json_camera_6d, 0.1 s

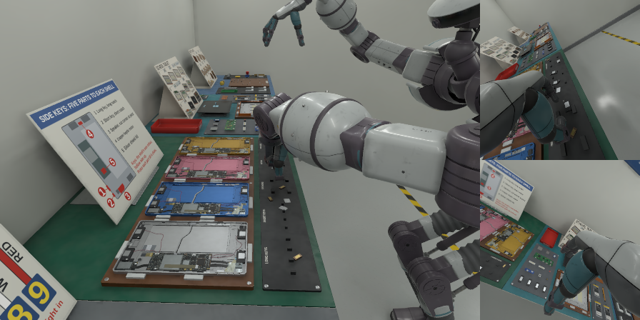R 182 -485 1292, 1 91 41, -100 -3 9, 119, tips 21 -14 152, 30 130 154, 6 130 155. L 109 41 952, 5 90 42, 7 42 -91, 24, tips 24 -28 133, 25 -89 136, 9 -54 92. Base. Camera 444, -1 -91 -41
{"right": {"position": [0.182, -0.485, 1.292], "rotation": [-0.099, 0.406, -0.909, -0.995, -0.034, 0.093], "gripper": 0.119, "thumb": [0.021, -0.014, 0.152], "index": [0.030, 0.130, 0.154], "middle": [0.006, 0.130, 0.155]}, "left": {"position": [0.109, 0.041, 0.952], "rotation": [0.996, -0.073, 0.040, 0.068, 0.419, -0.905], "gripper": 0.024, "thumb": [0.024, -0.028, 0.133], "index": [0.025, -0.089, 0.136], "middle": [0.009, -0.054, 0.092]}, "base": [0.000, 0.000, 0.000]}

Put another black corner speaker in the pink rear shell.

{"right": {"position": [0.182, -0.485, 1.291], "rotation": [-0.099, 0.406, -0.909, -0.995, -0.034, 0.093], "gripper": 0.119, "thumb": [0.021, -0.014, 0.152], "index": [0.030, 0.130, 0.154], "middle": [0.006, 0.130, 0.155]}, "left": {"position": [0.112, 0.050, 0.965], "rotation": [0.997, -0.072, 0.042, 0.069, 0.425, -0.902], "gripper": 0.024, "thumb": [0.024, -0.027, 0.134], "index": [0.025, -0.089, 0.136], "middle": [0.009, -0.054, 0.092]}, "base": [0.000, 0.000, 0.000]}
